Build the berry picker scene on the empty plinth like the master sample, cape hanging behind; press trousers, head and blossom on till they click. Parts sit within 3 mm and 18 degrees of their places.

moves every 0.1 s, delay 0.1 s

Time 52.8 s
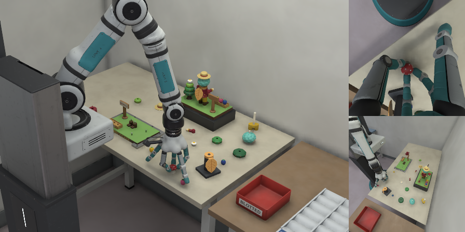C531 R501786641500600500567500574026t500480645i598468641m513517646r488517646l402468641e465628634

R500498499i502499498m495494497
R500490499
R498481501
R491475509
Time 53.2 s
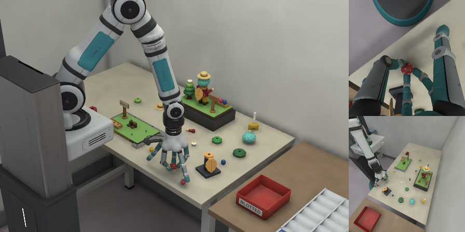C531 R501783641500600500567500574025t500480646i595469643m513517646r488517646l400467640e464627633

R485474520
R477478530500501500500
R472483537
R470487540
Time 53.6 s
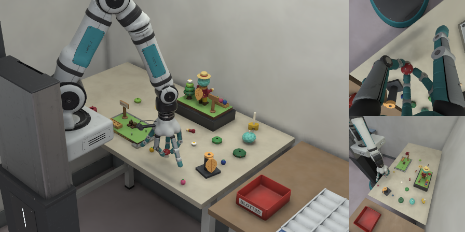C531 R493773652501600500568500573025t500480646i595469643m513517646r488517646l400467640e452620636

R469490541
R469492541
R469495541500501501500
R469497542
